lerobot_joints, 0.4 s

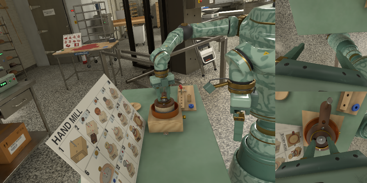R joints 98 11 -105 73 -110 91 -70, 527 -40 153, 0 0 -100, -97 -24 0, 39. L joints 116 79 -110 133 127 -106 64, 335 331 219, 0 0 -100, -39 -92 0, 108. Torso joints 377. Base. Camera 582 825 598, 8 -91 -41, -99 -2 -14
{"right_j1.pos": 98.0, "right_j2.pos": 10.8, "right_j3.pos": -105.3, "right_j4.pos": 73.1, "right_j5.pos": -109.9, "right_j6.pos": 91.2, "right_j7.pos": -69.7, "right_grip.pos": 35, "left_j1.pos": 116.2, "left_j2.pos": 78.8, "left_j3.pos": -110.4, "left_j4.pos": 132.7, "left_j5.pos": 126.7, "left_j6.pos": -106.3, "left_j7.pos": 63.9, "left_grip.pos": 98, "t1.pos": 376.8, "forward.pos": 0.0, "left.pos": 0.0, "turn_left.pos": 0.0}

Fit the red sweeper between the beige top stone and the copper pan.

{"right_j1.pos": 106.8, "right_j2.pos": 15.9, "right_j3.pos": -103.8, "right_j4.pos": 79.8, "right_j5.pos": -106.7, "right_j6.pos": 97.6, "right_j7.pos": -71.3, "right_grip.pos": 27, "left_j1.pos": 116.3, "left_j2.pos": 78.7, "left_j3.pos": -110.4, "left_j4.pos": 132.7, "left_j5.pos": 126.7, "left_j6.pos": -106.3, "left_j7.pos": 64.1, "left_grip.pos": 98, "t1.pos": 376.9, "forward.pos": -0.1, "left.pos": 0.2, "turn_left.pos": 0.0}
